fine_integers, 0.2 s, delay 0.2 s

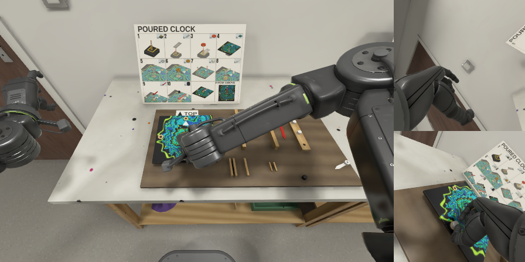R 408 35 48, 0 0 -100, 94 35 0, 4, tips 14 27 88, 16 50 88, 5 37 59, -8 34 53, -18 33 48. L 507 406 215, 77 27 -57, -54 -20 -82, 45, tips 13 0 102, 13 -79 103, 5 -37 62, -8 -34 55, -18 -33 51. Base. Head 0 50. Camera 131 2 498, 64 0 -77, 0 -100 0
40771,3526,4822,-17887,-25814,-9,391,1450,2672,8793,1565,4991,8824,547,3656,5908,-811,3405,5283,-1793,3326,4780,50687,40624,21495,-18555,13045,-6823,4510,1292,8,10172,1314,-7867,10295,518,-3656,6223,-824,-3386,5542,-1821,-3297,5061,0,0,0,-8,8733

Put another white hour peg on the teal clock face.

42966,-4859,6773,-17882,-25804,27,1311,1434,2084,9056,1413,5759,9181,547,3606,6168,-811,3404,5489,-1793,3342,4914,50567,40593,21565,-18549,13035,-6833,4479,1345,-67,10183,1325,-7869,10295,524,-3643,6281,-827,-3370,5572,-1796,-3274,5027,-4,9,4,-1,8719
